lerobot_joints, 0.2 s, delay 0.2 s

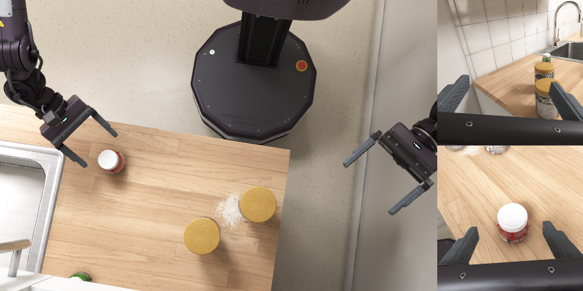R joints 53 96 -79 105 -24 32 -126, 455 -357 982, 44 64 -63, 82 -57 0, 88. L joints -32 40 34 134 -39 12 -138, 458 228 1151, 75 -65 -7, -65 -73 -21, 110. Torso joints 787. Camera 546 -48 1981, -14 -3 -99, -16 99 -1
{"right_j1.pos": 52.9, "right_j2.pos": 96.5, "right_j3.pos": -79.3, "right_j4.pos": 105.5, "right_j5.pos": -24.3, "right_j6.pos": 32.3, "right_j7.pos": -125.9, "right_grip.pos": 80, "left_j1.pos": -31.7, "left_j2.pos": 40.1, "left_j3.pos": 34.3, "left_j4.pos": 133.9, "left_j5.pos": -39.2, "left_j6.pos": 12.2, "left_j7.pos": -138.3, "left_grip.pos": 100, "t1.pos": 786.6}

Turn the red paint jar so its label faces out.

{"right_j1.pos": 51.6, "right_j2.pos": 85.5, "right_j3.pos": -78.3, "right_j4.pos": 96.6, "right_j5.pos": -30.2, "right_j6.pos": 34.2, "right_j7.pos": -135.0, "right_grip.pos": 80, "left_j1.pos": -31.9, "left_j2.pos": 39.9, "left_j3.pos": 34.5, "left_j4.pos": 134.1, "left_j5.pos": -39.2, "left_j6.pos": 12.3, "left_j7.pos": -138.3, "left_grip.pos": 100, "t1.pos": 786.7}
